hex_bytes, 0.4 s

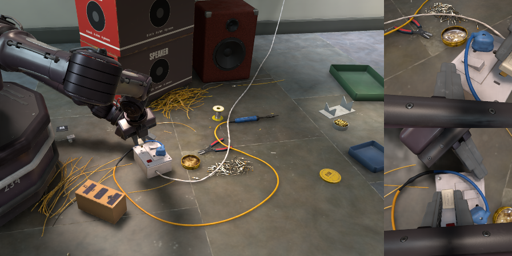R -155 691 956, -3 92 38, 85 -18 49, 17. L -121 731 1023, 86 44 -25, -36 18 -91, 0. Camera 798, 2 56 83, 100 -3 0

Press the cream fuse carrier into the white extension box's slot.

7EB803855800800800FEF8007FF801800800800FED
